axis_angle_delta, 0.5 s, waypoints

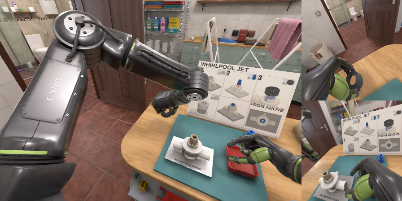R 446 -39 127, -7 76 -65, 100 9 0, 22, tips 15 20 124, 15 71 125, 6 43 73, -10 40 65, -21 39 59. L 508 218 140, 30 3 -95, 1 -100 -3, 42, tips 15 -18 124, 24 -75 125, 6 -75 125, -10 -42 56, -22 -42 51. Base. Camera 98 46 489, 71 43 -56, 52 -85 0

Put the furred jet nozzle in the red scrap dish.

right position: 0.4 9.8 -0.4; rotation: 0.01 -0.05 1.00 4.3; gripper: 2.7; thumb: 0.0 -0.2 0.0; index: 0.0 0.5 0.0; middle: 0.0 0.0 0.0; ring: 0.0 0.0 0.1; little: 0.0 -0.1 0.0
left position: 2.6 6.1 -0.8; rotation: 0.12 -0.99 0.05 7.3; gripper: 2.8; thumb: 0.4 -3.8 -1.3; index: -0.2 2.0 -0.5; middle: 0.0 2.0 -0.7; ring: 0.0 0.1 0.1; little: 0.1 0.2 0.1
base: 0.0 0.0 0.0
